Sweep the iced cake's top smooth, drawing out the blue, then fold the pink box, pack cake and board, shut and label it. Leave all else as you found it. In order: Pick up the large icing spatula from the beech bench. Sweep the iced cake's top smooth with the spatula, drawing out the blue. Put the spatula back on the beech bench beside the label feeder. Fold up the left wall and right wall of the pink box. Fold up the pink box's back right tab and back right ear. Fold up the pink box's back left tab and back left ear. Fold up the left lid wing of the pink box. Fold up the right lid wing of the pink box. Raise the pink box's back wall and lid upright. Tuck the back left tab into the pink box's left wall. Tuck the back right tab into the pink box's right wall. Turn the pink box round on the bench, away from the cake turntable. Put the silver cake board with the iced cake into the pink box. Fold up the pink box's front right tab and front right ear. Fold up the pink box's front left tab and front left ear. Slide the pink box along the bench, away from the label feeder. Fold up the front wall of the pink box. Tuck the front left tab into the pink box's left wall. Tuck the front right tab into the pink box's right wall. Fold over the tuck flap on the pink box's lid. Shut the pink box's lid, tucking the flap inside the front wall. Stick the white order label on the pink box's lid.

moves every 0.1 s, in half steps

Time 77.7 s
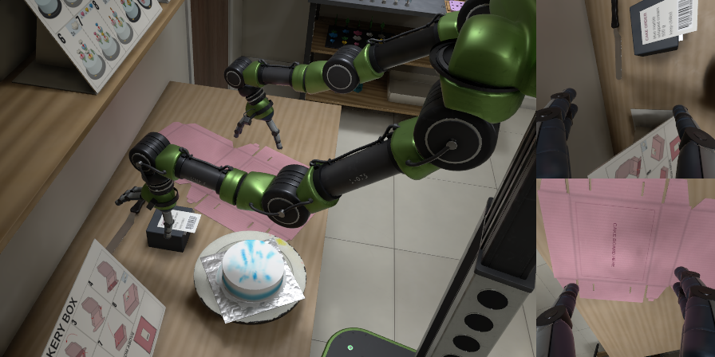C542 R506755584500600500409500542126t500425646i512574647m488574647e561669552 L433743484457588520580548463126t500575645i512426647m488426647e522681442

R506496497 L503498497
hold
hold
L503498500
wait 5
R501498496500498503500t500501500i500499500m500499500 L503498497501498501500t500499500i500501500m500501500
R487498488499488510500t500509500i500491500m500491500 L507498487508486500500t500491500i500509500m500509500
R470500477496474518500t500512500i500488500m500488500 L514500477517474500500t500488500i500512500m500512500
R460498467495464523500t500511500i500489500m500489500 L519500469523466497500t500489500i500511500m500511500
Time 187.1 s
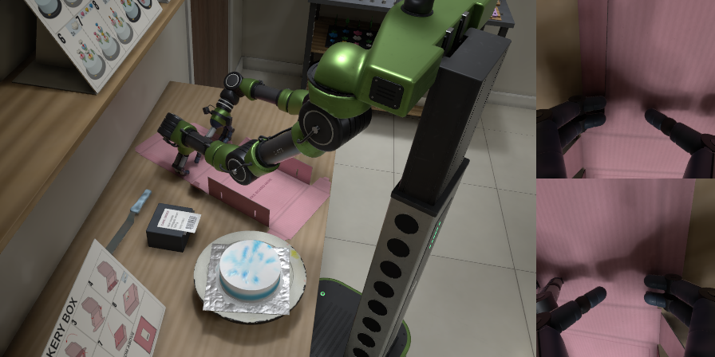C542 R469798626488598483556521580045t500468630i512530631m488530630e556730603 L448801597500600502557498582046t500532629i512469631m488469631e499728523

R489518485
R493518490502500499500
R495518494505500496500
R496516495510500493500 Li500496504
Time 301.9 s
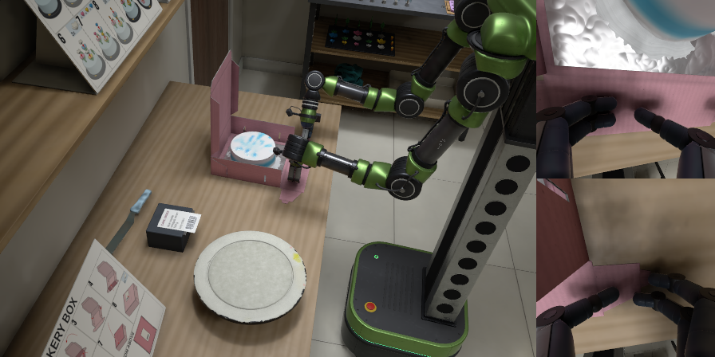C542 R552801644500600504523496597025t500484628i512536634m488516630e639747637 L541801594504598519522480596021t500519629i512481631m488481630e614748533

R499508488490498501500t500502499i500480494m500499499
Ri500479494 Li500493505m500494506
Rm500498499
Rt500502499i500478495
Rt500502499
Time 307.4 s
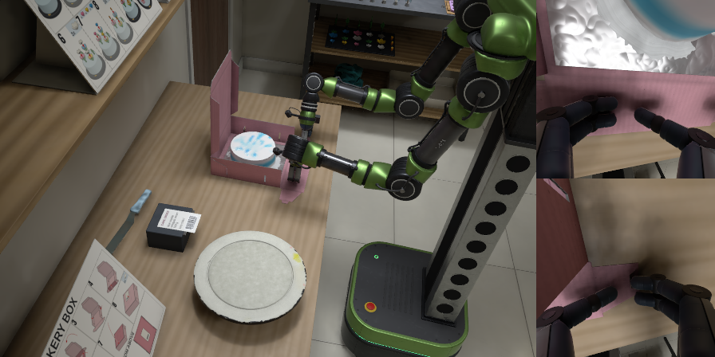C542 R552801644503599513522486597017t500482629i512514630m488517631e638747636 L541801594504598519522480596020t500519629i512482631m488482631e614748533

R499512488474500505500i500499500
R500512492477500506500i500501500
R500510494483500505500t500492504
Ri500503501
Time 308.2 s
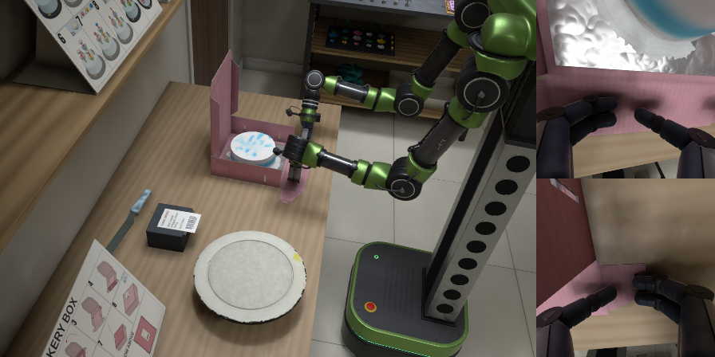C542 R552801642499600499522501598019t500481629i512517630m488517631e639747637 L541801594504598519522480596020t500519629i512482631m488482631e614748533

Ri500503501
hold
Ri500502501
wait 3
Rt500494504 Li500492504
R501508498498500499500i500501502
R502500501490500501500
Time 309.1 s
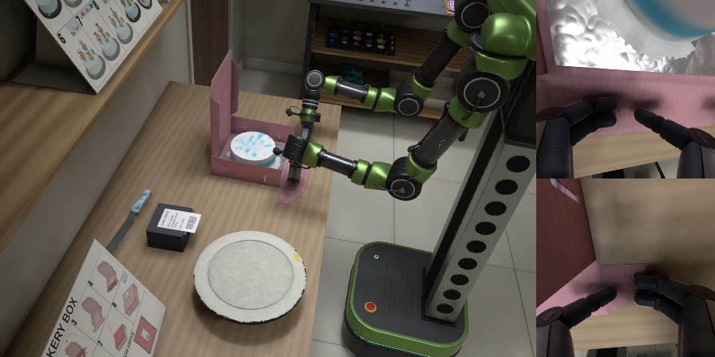C542 R552801642499600499522501598020t500481630i512518630m488517631e639747638 L541801594504598519522480596020t500519629i512482631m488482630e614748533

R503490503478500504500
R504482507470500506500i500501501
R503476512470500506500t500499500
R506478530488500503500t500504497
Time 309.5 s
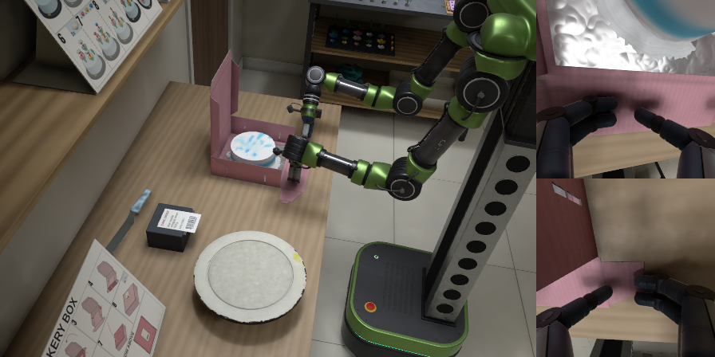C542 R552799643497599485522515596026t500475633i512519632m488517631e639747640 L541801594504598519522480596020t500519629i512482631m488482630e614748533

R510484545508500498500t500506496i500499499
R508490539514500496500 Lm500491506
hold
hold
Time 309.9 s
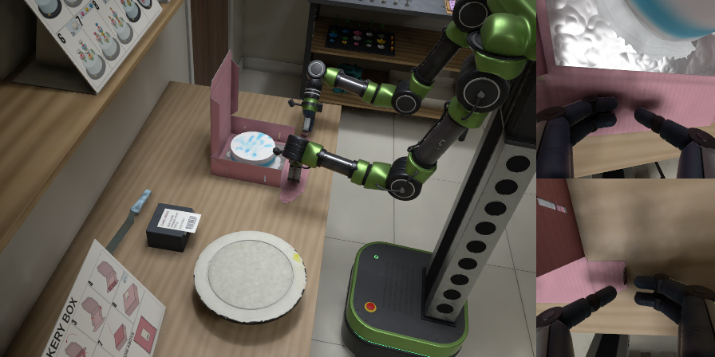C542 R553797649498599489522512597020t500481629i512518631m488517631e639747641 L541801594504598519522480596020t500519629i512482631m488482630e614748533

hold
hold
hold
R498516494506500498500
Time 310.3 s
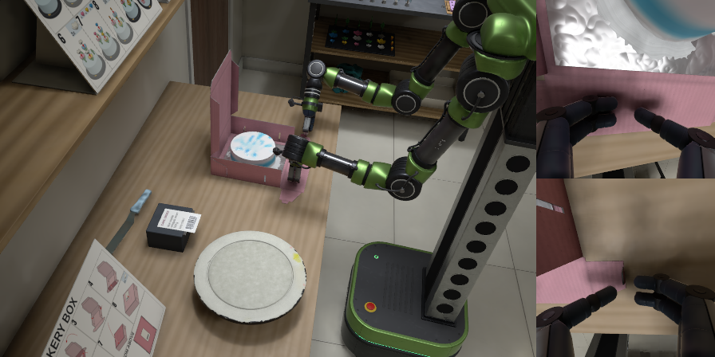C542 R553797649498599489522511597020t500481629i512518631m488517631e639746641 L541801594504598519522480596020t500519629i512482631m488482630e614748533

R496530491508500498500
R495534489
R495528489
R496518486 Li500492505
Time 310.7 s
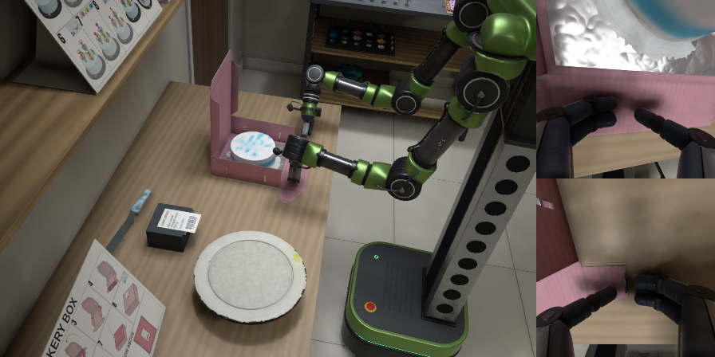C542 R553802648499600492522508597020t500481629i512518631m488517631e638746640 L541801594504598519522480596020t500519629i512482631m488482630e614748533

R495508483498500501500
R496506478496500501500t500499501
R496504478494500502500
R497504482494500502500
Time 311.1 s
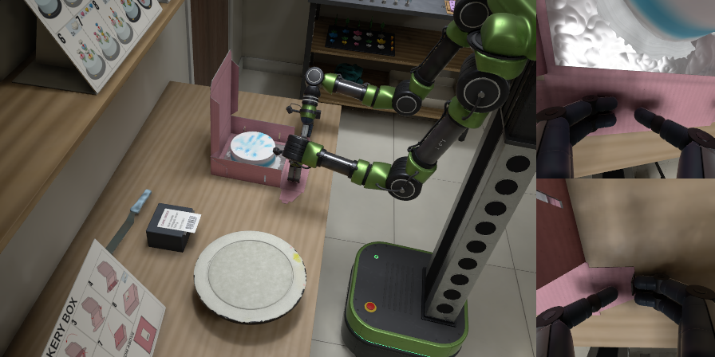C542 R552802645498600491522509597019t500482629i512518630m488518630e638747640 L541801594504598519522480596020t500519629i512482631m488482631e614748533

R499500488492500502500t500498501
R500494492488500503500t500499501i500498500
R500484494486500502500i500497500
R500474494484500502500i500496499m500496499
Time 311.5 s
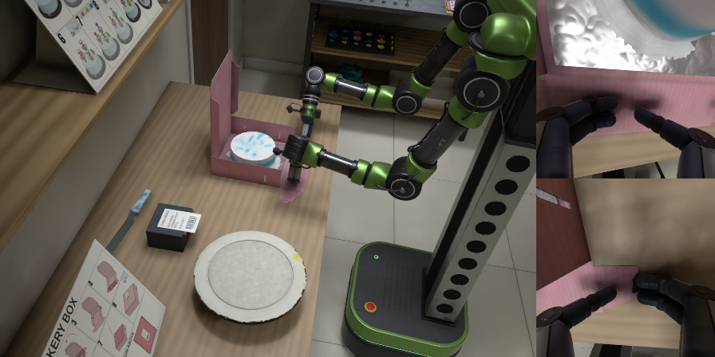C542 R552801645497599486522515596024t500480630i512521632m488521632e639747640 L541801594504598519522480596020t500519629i512482631m488482631e614748533

R500464492486500502500t500501499i500495498m500495498
R498458486490500503500i500494498m500494498
R496456478i500493498 Lm500492506
R494458470i500493498m500494498
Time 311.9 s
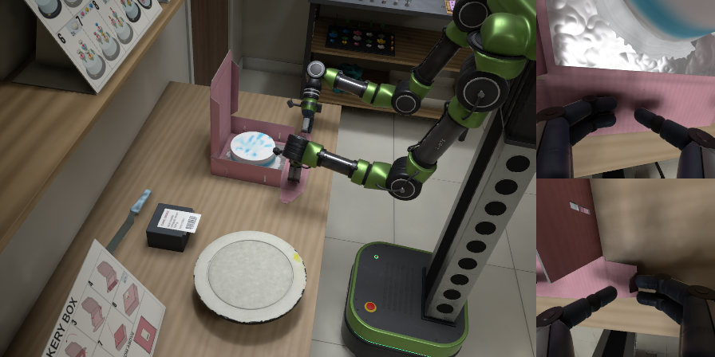C542 R552794643495598480522520595021t500481629i512520631m488520631e638746641 L541801594504598519522480596020t500519629i512482631m488482631e615748533

R492466463m500494498
R491480457 Li500493504
R489496451
R488504445m500499500
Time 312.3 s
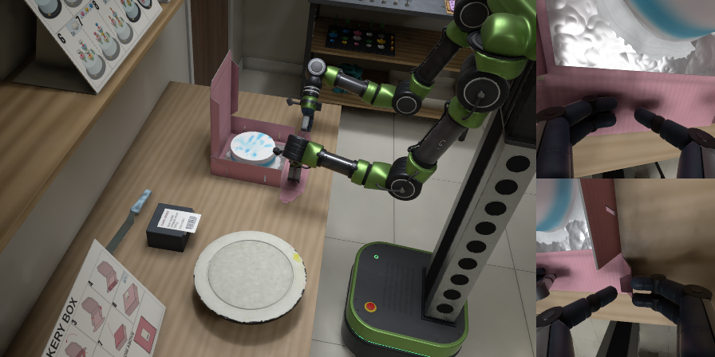C542 R550789637495598480522521595015t500481629i512514628m488514628e638747639 L541801594504598519522480596020t500519629i512482631m488482631e614748533

R487510441i500501502m500502502
R488516445i500504503m500504503
R490516455i500506504m500506504
R496492476i500506504m500505502
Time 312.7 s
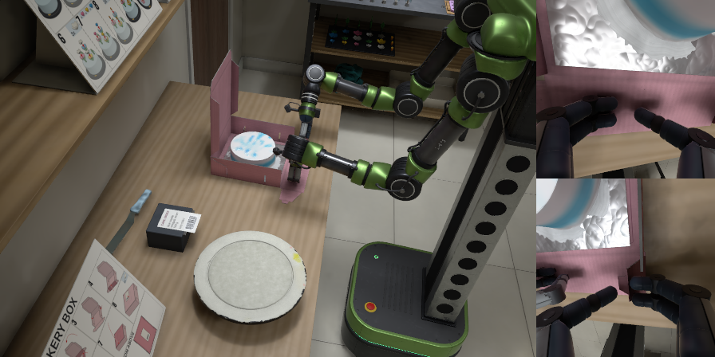C542 R548791628496598480522521595016t500481629i512515629m488515630e638747637 L541801594504598519522480596020t500519629i512482631m488482630e614748533

R501458502i500505503m500503501 Lm500492507
R507430527
R511422541
R509442535i500500499
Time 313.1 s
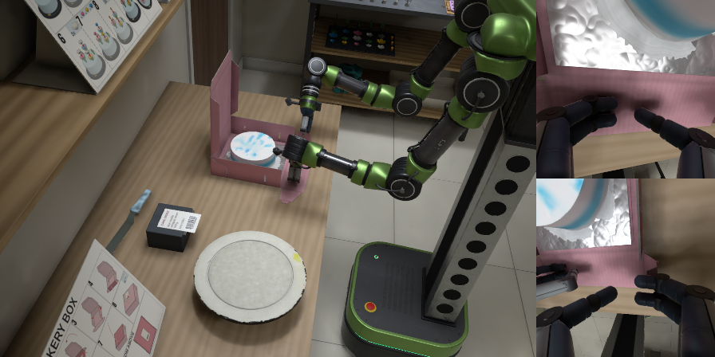C542 R549782631495598479522521595020t500481629i512519632m488518630e637746638 L541801594504598519522480596020t500519629i512482631m488482631e614748533

Ri500499498
hold
hold
R500498500
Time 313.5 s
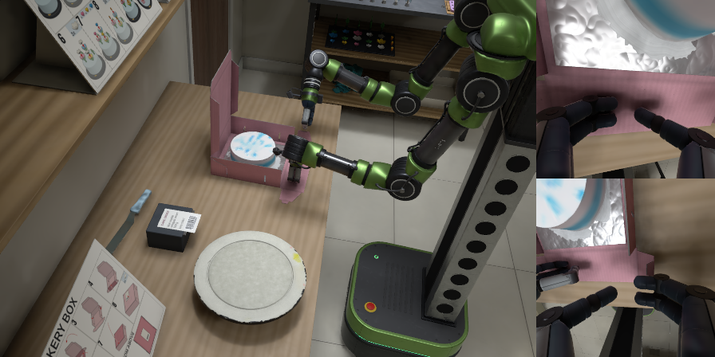C542 R549778633495598479522521595019t500481629i512518630m488518630e637746639 L541801594504598519522480596020t500519629i512482631m488482631e614748533

hold
Lm500491507
R498500492 L503516497
R490502455 L503492495
R484508413 L500466484
R481534395 L493444448m500491505
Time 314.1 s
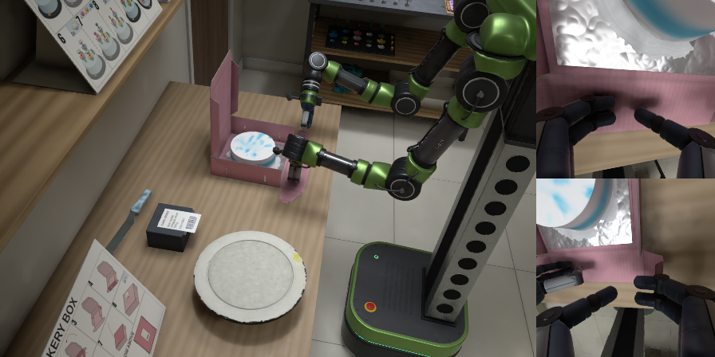C542 R548779628496598479522521595020t500481629i512518630m488518630e636746637 L541799594504598519522480595024t500519629i512477634m488478635e615748533

R485564403 L483434411i500501499m500496501
R493598434 L478448384494500502500i500505497m500505495
R499618465 L474470375485500504500i500506496m500507494
R501608489 L473494371478500504500m500507495
